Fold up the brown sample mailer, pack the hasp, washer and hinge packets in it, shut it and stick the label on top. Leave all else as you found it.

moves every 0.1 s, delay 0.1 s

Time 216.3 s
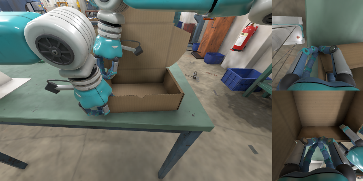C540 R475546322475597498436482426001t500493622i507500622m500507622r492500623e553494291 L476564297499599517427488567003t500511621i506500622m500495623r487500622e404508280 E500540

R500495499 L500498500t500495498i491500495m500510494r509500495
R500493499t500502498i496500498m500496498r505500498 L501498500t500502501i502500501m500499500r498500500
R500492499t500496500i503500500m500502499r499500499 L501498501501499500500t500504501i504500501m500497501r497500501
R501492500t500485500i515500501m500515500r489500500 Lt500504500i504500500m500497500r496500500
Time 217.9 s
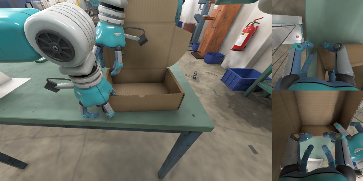C540 R481536321476597499435483426043t500472623i528500623m500528623r473500624e560490293 L476561298499598517425488565037t500525623i525500623m500475623r475500623e404507281 E500540

R544493489500504493500t500495500e538496504 L500474495t500501500i502500500m500499500r498500500
R553500489499507489500e538496502 L498459492m500499500
R560501489499509486500 L496445491t500504500i505500500m500496500r495500500e497472511
R563500489499509487500 L490449496497496499500t500511500i510500500m500489500r489500500e491463511
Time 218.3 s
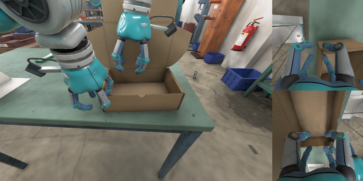C540 R504535316491600500426493433052t500467623i533500623m500533623r467500624e577488294 L475545295499598518425488566040t500526623i527500623m500474623r473500623e403499284 E500540

R561500488499508490500t500497500i504500500m500504500r496500500 L482462505493491499500t500510500m500490500e483466505
R556499489499507494500 L470474516489484498500r493500500
R551496490500506498500t500497500i503500500m500503500 L463482521487480498500
R549494490500505500500 L474491514491486498500i502500500
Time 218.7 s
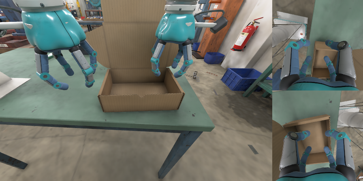C540 R529535312500600500419500441058t500464623i536500623m500536623r464500624e597486290 L463532300500600503413498549059t500536623i535500623m500464623r464500623e393488283 E500540

R547491490500504500500 L491496505
R545489491499503500500 L500498500499499500500
R540488492499502500500
R524492494
